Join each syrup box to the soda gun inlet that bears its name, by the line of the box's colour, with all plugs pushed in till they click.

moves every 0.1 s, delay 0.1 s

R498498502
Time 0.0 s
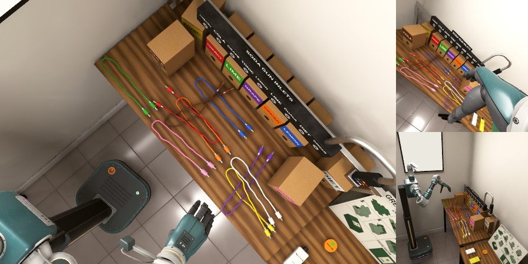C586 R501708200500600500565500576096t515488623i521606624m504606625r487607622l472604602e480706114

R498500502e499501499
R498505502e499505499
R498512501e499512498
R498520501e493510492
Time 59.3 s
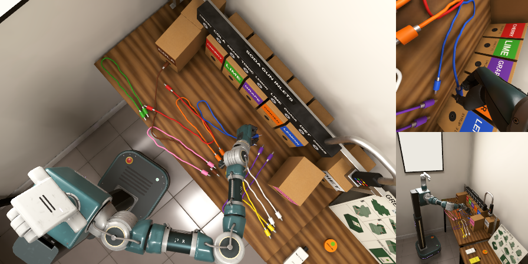C586 R572818265575565507464532587004t517533624i516560626m507545562r490544556l478542551e530740170

R520499490495482498500t499515495i503482493
R526499488497484497500
R527500488498486497500
R523500489498490498500
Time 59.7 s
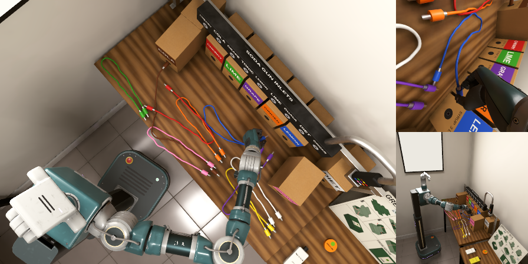C586 R581818261574564521446539574004t516533624i515560626m507545562r490544556l478542551e530740168

R515500492499494499500
R506500497
R500500499499499500500
R498499500499499500500
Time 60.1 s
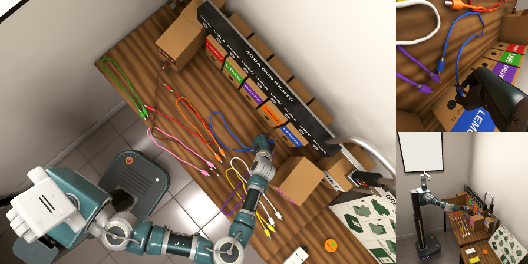C586 R587819259573563525441540570004t516533624i515560626m507545562r490544556l478542551e530742168

hold
hold
hold
hold
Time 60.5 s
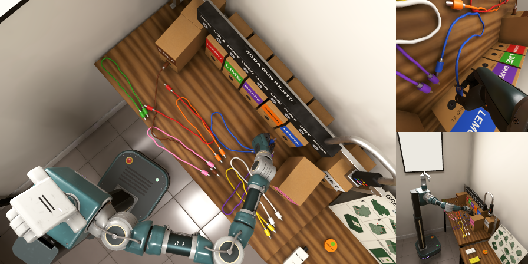C586 R587819259573564526440540569004t516533624i515560626m507545562r490544556l478542551e530742168

hold
Rt498515495i503481493
hold
hold
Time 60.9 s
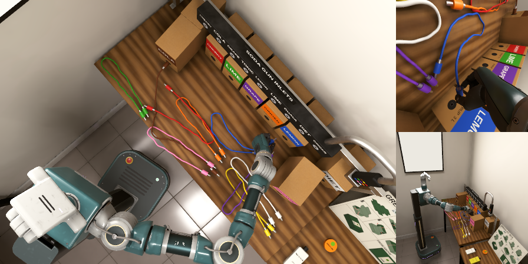C586 R587819259573564526440541569004t516533624i515560626m507545562r490544556l478542551e530742168

hold
hold
hold
R505501499500498500500
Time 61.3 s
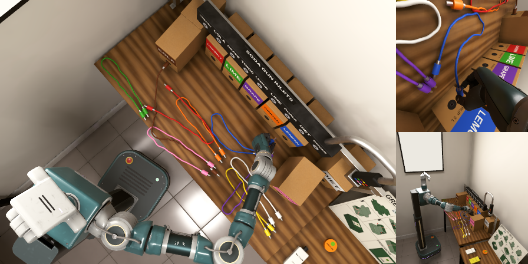C586 R587819259573564526440541569004t514533624i515560626m507545562r490544556l478542551e530742168

R513505498499497501500
R520508496499496502500
R521509497499495501500
R518507499499496501500
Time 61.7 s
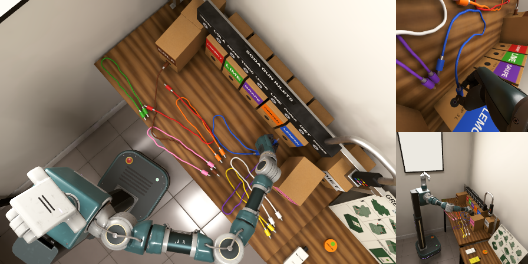C586 R592821258571565527437540567004t514533624i515560626m507545562r490544556l478542551e530744171

R512505502499497500500
R507502505
R505501506
R504498504
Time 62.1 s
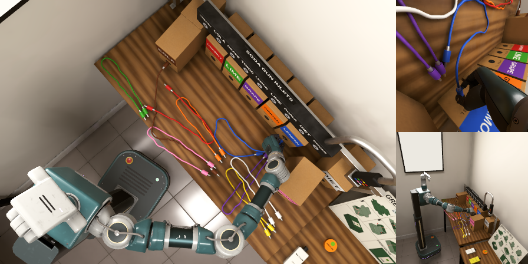C586 R599824259569566530434541563004t514533624i515560626m507545562r490544556l478542551e531748177

R504496503
R503496504t501519493i504478491
R503498505t502522492i505474489
R504498505t502525490i506471487
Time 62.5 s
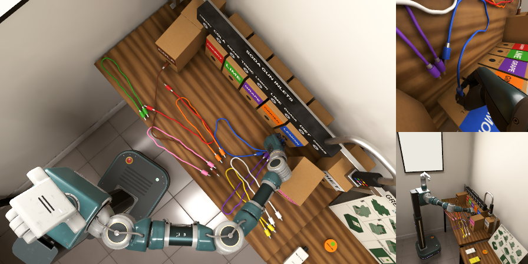C586 R600824260569566529434541563004t515533624i515560626m507545562r490544556l478542551e531749179

R505499505t501528488i506468484
R503498504t501532485i507465481
Rt501533484i507464480
R501496502i507464480
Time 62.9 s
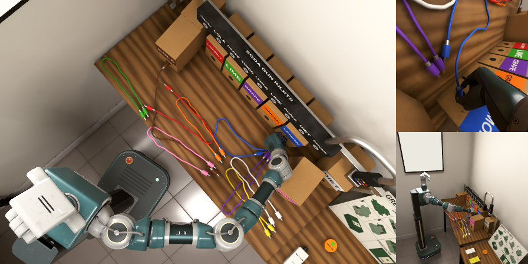C586 R601824261569566529434541563003t517534624i516560626m507545562r490544556l478542551e531750181

R501496502t501532485
hold
hold
R499497500t500517494i503480492
R497498498t500501500i500499500
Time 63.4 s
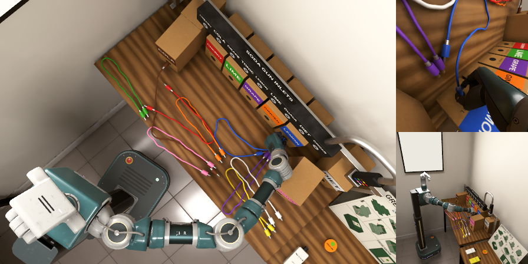C586 R601824261569566529434541563003t517534624i516560626m507545562r490544556l478542551e531750180

R497498498t500499500i500501500
R495498497t500499500i500501500
R489499492t500498499i500501499
R484500488t500498499i500502499
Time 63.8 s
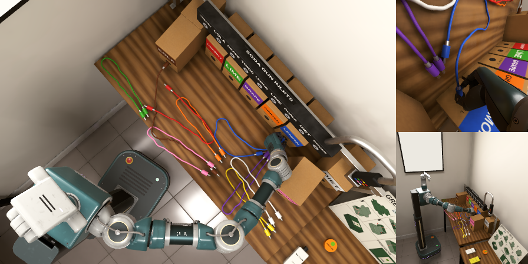C586 R600824260569566530434541563007t517532624i515563626m507545562r490544556l478542551e531749179

R487500489t500494500i500506499m500499504r500498504l501498502
Rt499496501i500504500r500499503l500499503
Rt499498501m499499508r500498507l501498505
R498500501i500499500m499499507r500499504l500499504
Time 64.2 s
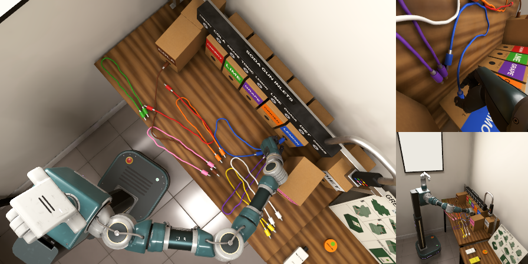C586 R597824257569566530434541564014t516527624i515568626m507543567r490542560l478540554e531748174

Rm500500503r500500504
Rt499500500m500500502r500500502l500500502
Rm500500502r500500502
Rm500500502l501500502
Rm500500502r500500502
Rm500501502r500499501
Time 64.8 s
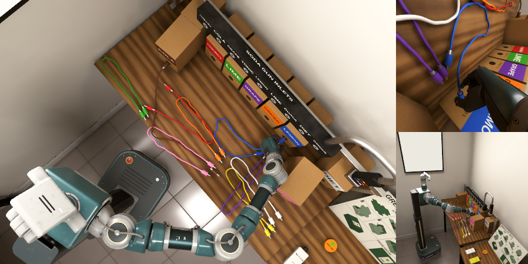C586 R597825257569566530434541563012t515527624i516567626m506543573r490541565l479540559e531748174

Rr500499501l500499501
Rt500504500i500495500
hold
Rt500504500i500495500
Rt500504500i500494500
Ri500495500
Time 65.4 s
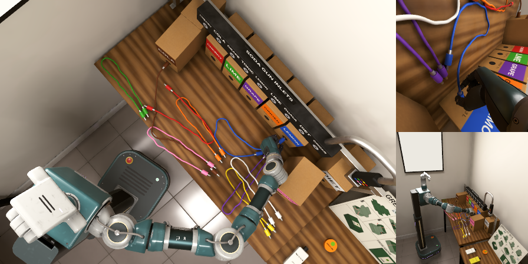C586 R597825257569566530434541563007t515531624i516562626m506544574r490540566l478539559e531748174

Rt500504500
Rt500500499
Rt501513496i503485495m500500498r500500499l501501499
Rt502525490i505473488m500500497r500500497l501500497
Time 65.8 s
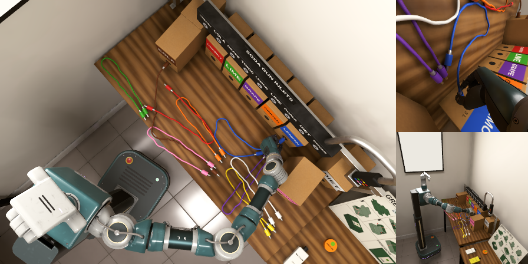C586 R596825257569566530434541563003t515533624i516559626m506544574r490540566l478539559e531748174

Rt504533484i507466480m500500497
R500497501t504533484i507466480m500500497r500500497l501500497
R503496504t503529487i506469483m500500497r500500497l501500497
R506494507t502521492i504476489m500500497
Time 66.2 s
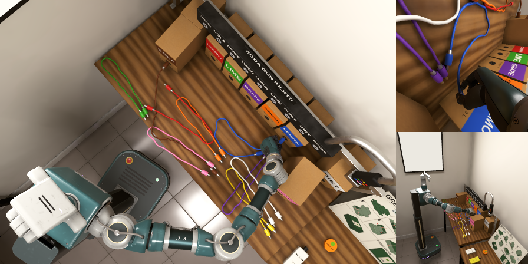C586 R597824257569566529434541563000t516537623i516555625m506544571r490540562l479539556e531748174

R510494509t502523491i505475488m500500497r500500497l500500498
R511494510m500500497r500500497l500500498
R511494511t500521491i504475488m500500497
R511493512t500519492i504477490m500500497r499501498l500501498
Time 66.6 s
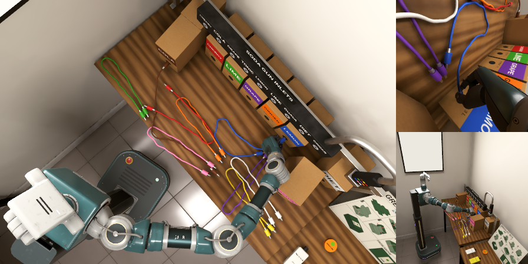C586 R597824257568567529433541563000t518537623i517556625m506544567r491540559l479539553e531749176

R512494513t499518493i503479491m500500497
Rt499517494
R511495510t498516494i502480492m500501498r500501499l500501499
hold
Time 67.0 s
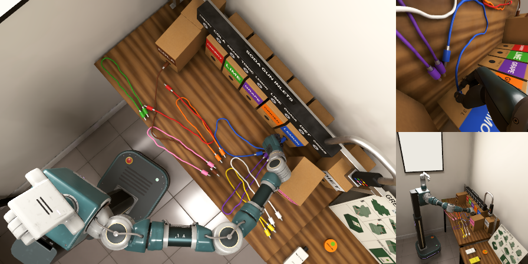C586 R599824259568567529433541563000t522537623i520557626m506544564r490541557l479540552e531749179

R509495508t495515495i499481492r500501499
Rr500501499l500501500
Rt496514495r500502499
R509493510i501481493
R509493511t497513495i502482493
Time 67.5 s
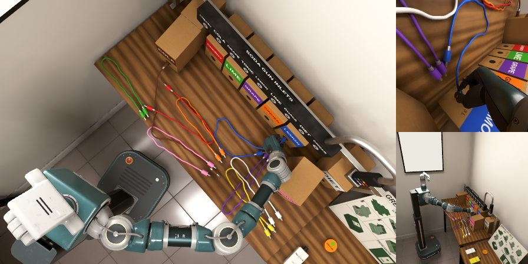C586 R599824258568568529433541562000t520537624i518557626m506545563r490543556l478542551e531750179

Ri502483493
Rt497512496i501484494
R506495508t495511496
R500497503t495505498i499490496m500499503r500499502l500499501e499497494
